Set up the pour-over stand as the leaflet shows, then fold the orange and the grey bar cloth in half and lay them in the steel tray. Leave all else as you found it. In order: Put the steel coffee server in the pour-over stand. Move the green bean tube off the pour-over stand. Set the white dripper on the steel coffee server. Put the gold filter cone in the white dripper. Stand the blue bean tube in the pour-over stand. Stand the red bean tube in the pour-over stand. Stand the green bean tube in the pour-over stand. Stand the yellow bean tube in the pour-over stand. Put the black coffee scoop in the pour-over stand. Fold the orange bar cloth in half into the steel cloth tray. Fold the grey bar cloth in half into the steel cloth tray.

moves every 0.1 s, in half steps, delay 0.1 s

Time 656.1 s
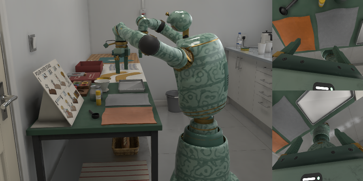C514 R510561715499600500532500595110e543515779 L479569631499600500532500595110e515529569

hold
B500500503
B499499509
R502498499 L502500499 B498499518
L502498499 B497499528
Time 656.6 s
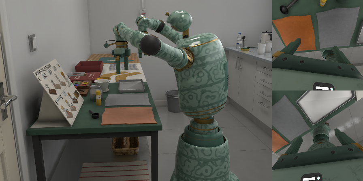C514 R510561713499600500530500595110e541515778 L481569628499600500530500595110e518529566

B496498538
B496497546
B495496554
B494496562
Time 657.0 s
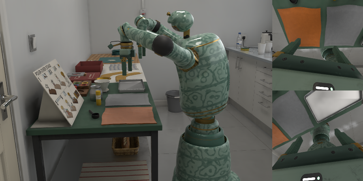C514 R508561703499600500519500598110e534515772 L488569615499600500519500598110e529529560

B494496568
B493496573
R500500500 B492495578
B492494582
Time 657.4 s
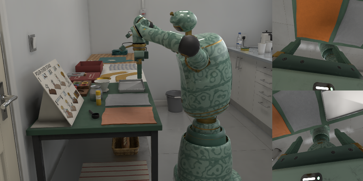C514 R508561683500600500499500600110e520515757 L505569593499600500499500600110e556529548

B492494584
B492495585
B492495585
B493495584
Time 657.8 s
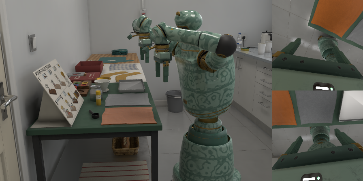C514 R512561661500600500475500597110e506515736 L532569573499600500475500597110e591529541

B493495582
B493495578
B493495574
B493496567
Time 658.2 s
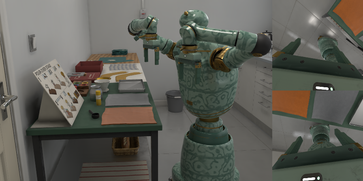C514 R522561640500600500453500588110e498515711 L562569560499600500453500588110e627529543

B494496562
B495496555
B495497547
B496498538
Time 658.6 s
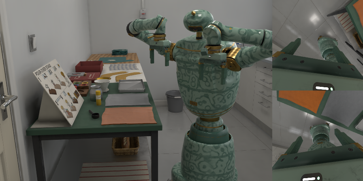C514 R532561627500600499439500579110e496515692 L585569555499600499439500579110e654529550

B497499529
B498499520
B499499510
hold
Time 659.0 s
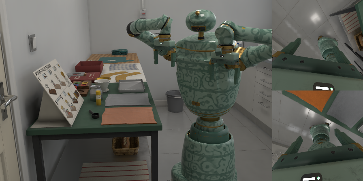C514 R537561622500600499433500574110e497515682 L596569554499600499433500574110e667529555

hold
hold
hold
hold
R501500502499500498500
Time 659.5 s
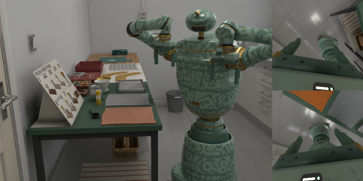C514 R537561622500600499433500574110e497515682 L596569554499600499433500574110e667529555

R503504498499500496500e498500504
R506508495497502492500e496502505
R512512493495502486500e494502509
R516514491494504482500e493504510
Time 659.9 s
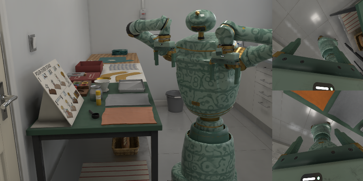C514 R538562621504600498433504574110e496516683 L596569554499600499433500574110e667529555

R521516487491506477500e491506512
R525518484489508471500e487508517
R530514480488512467500e487508519
R532510476488518459500e487508522
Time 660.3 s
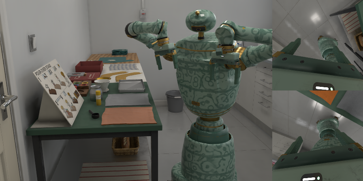C514 R542566618521597491439520577110e494517685 L596569554499600499433500574110e667529555

R533506471487524455500e483512525
R532498466485532449500e482516526
R528490460485538446500e482514530
R516482451486546443500e482514533
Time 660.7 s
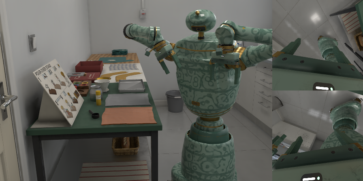C514 R549567612548584476465544583110e491519690 L596569554499600499433500574110e667528555

R500476446485552442500e483514535
R482470441485558439500e482518536
R458472439488566439500e484520532
R433476440492570442500e485518533
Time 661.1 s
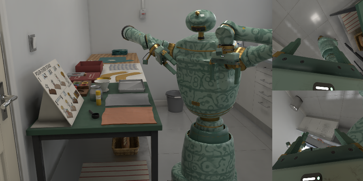C514 R548562600563556447519556581110e488521696 L596569554499600499433500574110e667529555

R413482445493574443500e486518532
R392492455494576448500
R378504468497576452500
R368518483500576456500
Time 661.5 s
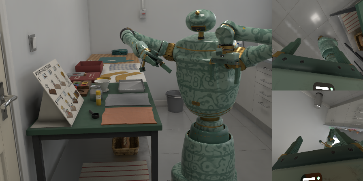C514 R529559589544531416575540553110e485525703 L596569554499600499433500574110e667528555

R362528497502576462500e493514528
R366538514504570468500e493516528
R376546527504566472500
R387546536505560476500
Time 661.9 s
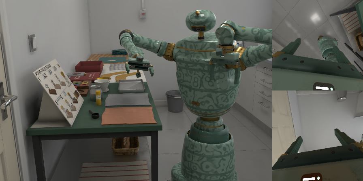C514 R501565589504526403599515508110e483528709 L596569554499600499433500574110e667529555

R404544541507554482500
R419540542507546485500
R437536539506538488500
R452530533507528492500
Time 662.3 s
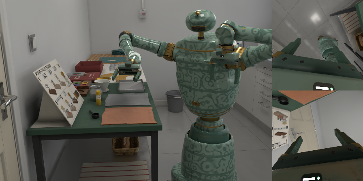C514 R481574597473531409596502473110e482531713 L596569554499600499433500574110e667529555

R469518522505518496500
R485508513502510499500
hold
hold
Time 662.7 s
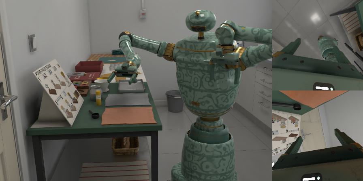C514 R476578601464534413592500462110e482531715 L596569554499600499433500574110e667529555

hold
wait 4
R496504515502510499490e498508507
R491512532503522498500e495516511
R483522557506538495500e495514511
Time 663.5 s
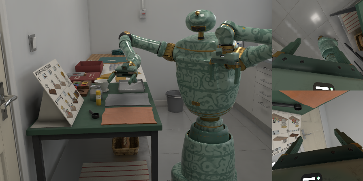C514 R475579603460535415590500457100e482533716 L596569554499600499433500574110e667529555

R475530578508552494500e496510505
R474536593506560495500e498508494
R475538598505564496500e493524490
R473536599504566499500e489536488
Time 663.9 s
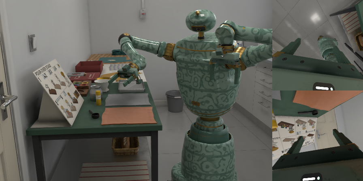C514 R471584617438540433573499432100e481535717 L596569554499600499433500574110e667529555

R475536601504566499500e492534479
R475534601502566503500e494524472
R473534599502566506500e495520469
R468534595502564509500e496518471
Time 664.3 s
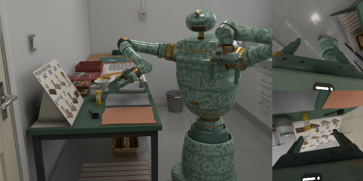C514 R465592638415541468535500406100e480541714 L596569554499600499433500574110e667529555

R461534593500562510500e499512471
R454534576500552510500
R447530556500538507500
R449524532500520503500
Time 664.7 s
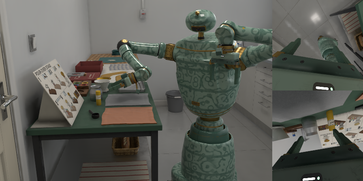C514 R457599656407536505494500400100e479544709 L596569554499600499433500574110e667529555

R459516518
R478506507
hold
hold
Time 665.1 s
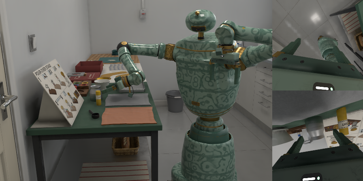C514 R449603660407535514485500401100e479548712 L596569554499600499433500574110e667529555

hold
R487504509
R473510515501500502500e499520526
R459514518e499530536
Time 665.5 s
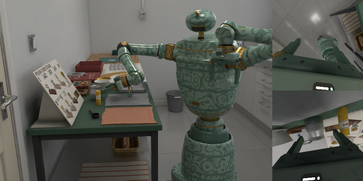C514 R446604661407534514485500401100e479549714 L596569554499600499433500574110e667529555

R451516518e500530537
R449518515e502530536
R453516510e502522523
R466512508e502508509
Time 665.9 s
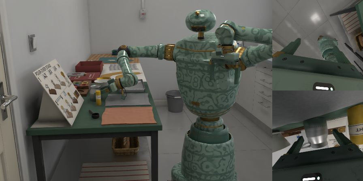C514 R437607664407534514485501401100e479554720 L596569554499600499433500574110e667529555

R478506504498498501500
R491502502
R497500502
hold
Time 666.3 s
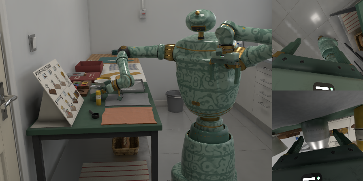C514 R433609665407534513486500401100e479555721 L596569554499600499433500574110e667529555

R500498500500500500465
hold
hold
hold
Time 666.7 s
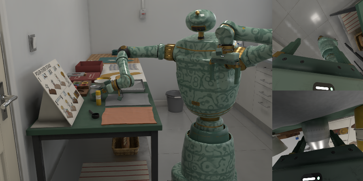C514 R433609665407534513486500401076e479555721 L596569554499600499433500574110e667529555

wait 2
R502484499
R500470503500502500500
R492458516500516500500
R482458533500530500500
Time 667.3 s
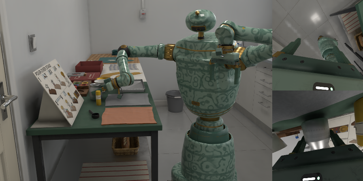C514 R432605666407534515484500401076e479554722 L596569554499600499433500574110e667529555

R469474550500544500500
R462492563500550500500
R463500564501550502500e498496477
R471496556501542502500
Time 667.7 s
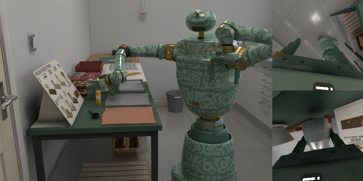C514 R426601676417535543454500411076e479553720 L596569554499600499433500574110e667529555

R484492532501526502500
hold
R501498502
hold
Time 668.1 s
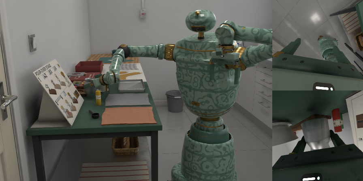C514 R423600682424534555441500419076e479553717 L596569554499600499433500574110e667529555

hold
hold
R493498508
R483500515
R470502527
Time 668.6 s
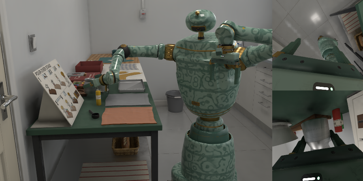C514 R422601683424534555441500419076e479553717 L596569554499600499433500574110e667529555

R459502535
R454502542
R452502540
R456502538
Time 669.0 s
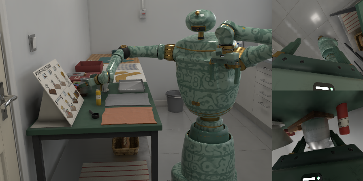C514 R413601690424534556441501419076e479554721 L596569554499600499433500574110e667529555

R461500531
R462500530
R464500529
R466502528
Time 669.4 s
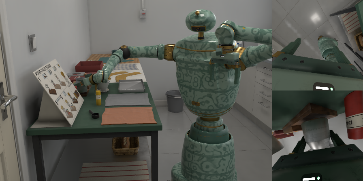C514 R404602697424534556441501419076e479555724 L596569554499600499433500574110e667529555

R469502525
R475500521
R484500512
hold
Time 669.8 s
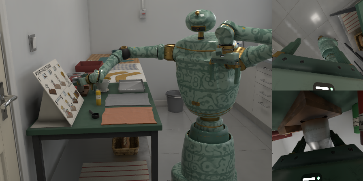C514 R398603701424534556441500419076e479556725 L596569554499600499433500574110e667529555

R498498501
R501498502500500503500
hold
hold
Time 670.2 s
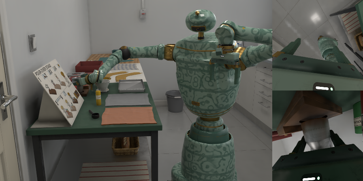C514 R397603702424533555441500419076e479556725 L596569554499600499433500574110e667529555

hold
R503496500499500498500
R504498499e500492500
R503502500
R503508500
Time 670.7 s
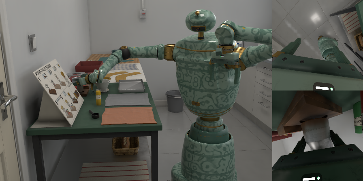C514 R398603702424534555441500419076e479556725 L596569554499600499433500574110e667529555

R501508502
R501508502
R503510500
R503510500
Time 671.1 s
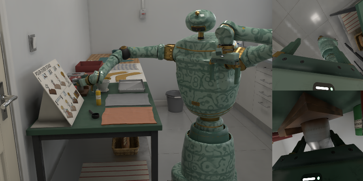C514 R398605702424534555441500419076e479556724 L596569554499600499433500574110e667529555

R500508500
R500510500
hold
R500500500
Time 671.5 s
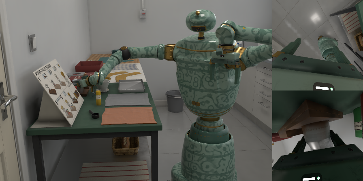C514 R398606702424534555441500419076e479557724 L596569554499600499433500574110e667529555

hold
hold
hold
hold
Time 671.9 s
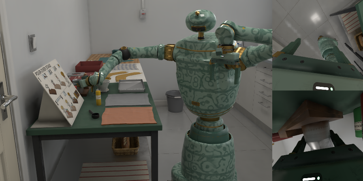C514 R398606702424534556441500419076e479557724 L596569554499600499433500574110e667529555

hold
R500500500500500500517
hold
hold
hold
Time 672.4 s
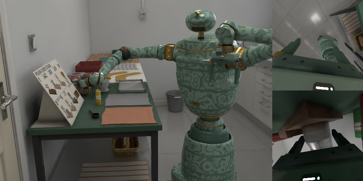C514 R398606702424534556441500419093e479557724 L596569554499600499433500574110e667529555

R504498499
R510494493
R523488483
R539480472
R551474465
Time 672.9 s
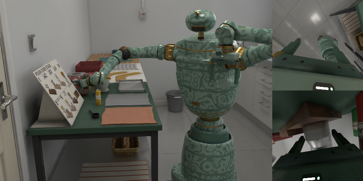C514 R400605700424534555441500419093e479556724 L596569554499600499433500574110e667529555

R558470457499500498500
R558466455493502500460
R551462455478506501460e500476493
R541454458464510502464
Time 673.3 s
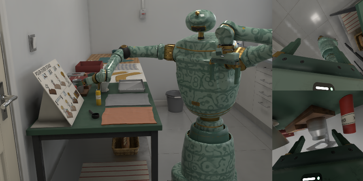C514 R411599692424535555441498419084e479554724 L596569554499600499433500574110e667529555

R533444464451516501500
R521438472446520500500
R513432483444522501500
R507426492443524500500
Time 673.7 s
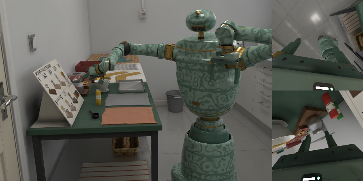C514 R418589684428551548434473430048e480548726 L596569554499600499433500574110e667529555

R504424499444526499500
R504424502446528495500
R506426505448528493500
R509430506454528494500
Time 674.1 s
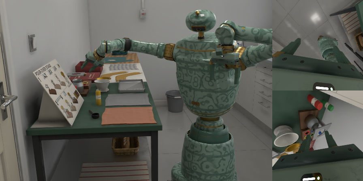C514 R419573683437569536423451459048e482542730 L596569554499600499433500574110e667529555

R510446503466522495500
R506466501479514495500
R503484500492506499500
R501496502497502500500
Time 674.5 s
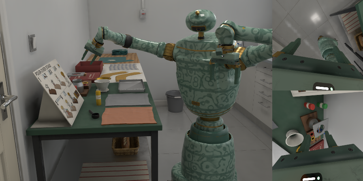C514 R421562684445580525416447485048e483537732 L596569554499600499433500574110e667529555

hold
hold
hold
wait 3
B501498500
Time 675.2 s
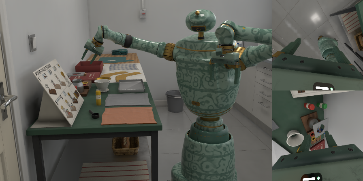C514 R421562684445580525416447486048e483537732 L596569554499600499433500574110e667529555

B504489501
B509474502
B514460504
B517451504
